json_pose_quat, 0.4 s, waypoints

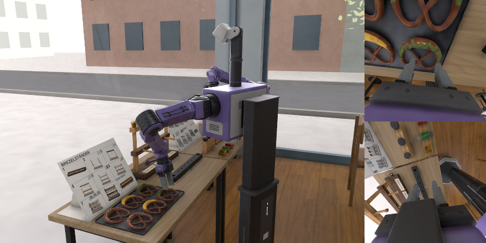R 421 -258 373, 0 0 -100, -96 -28 0, 35. L 227 320 59, -20 -7 -98, 33 -94 0, 50. Base. Camera -963 1338 792, 70 -67 -24, -69 -72 -1
{"right": {"position": [0.421, -0.258, 0.373], "rotation": [0.001, -0.799, 0.602, 0.001], "gripper": 0.035}, "left": {"position": [0.227, 0.320, 0.059], "rotation": [0.019, 0.981, 0.165, -0.104], "gripper": 0.050}, "base": [0.000, 0.000, 0.000]}

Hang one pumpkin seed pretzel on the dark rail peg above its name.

{"right": {"position": [0.421, -0.255, 0.373], "rotation": [0.001, -0.801, 0.598, 0.001]}, "left": {"position": [0.198, 0.338, 0.059], "rotation": [0.023, 0.973, 0.208, -0.103]}, "base": [0.000, 0.000, -0.065]}
